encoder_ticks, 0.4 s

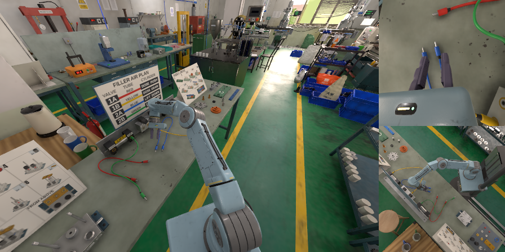R joints 2 68 42 53 -141 -124 -84, 603 208 77, -66 28 -70, 40 91 -1, 26. Torso joints 497. Camera 20 159 642, 71 -23 -66, -31 -95 0
2076,2818,2526,2647,445,636,1092,26,497

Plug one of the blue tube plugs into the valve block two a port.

2073,2832,2518,2650,431,653,1072,26,497
